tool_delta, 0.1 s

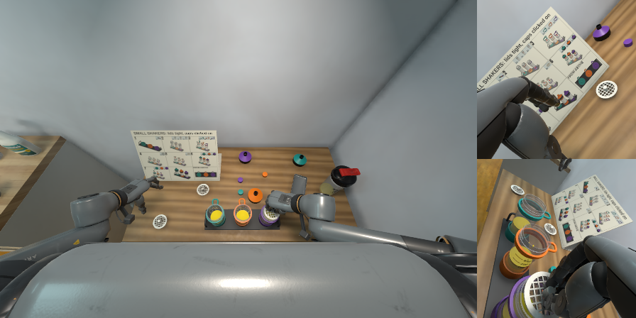R 139 662 171, -2 100 2, -87 -3 50, 3, tips 17 31 124, 24 55 125, 6 46 122, -14 43 56. L -351 626 208, -1 100 0, -27 -1 -96, 94, tips 17 10 123, 28 -99 126, 6 -103 124, -13 -40 67. Base. Head 0 58. Camera 1650, 0 85 53, 100 0 0

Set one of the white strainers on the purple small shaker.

R501500500500500500497t503509498i499491497m500500500r500500500 L500500500500500500501t500500500i500496498m500500500r500500499 B500500500
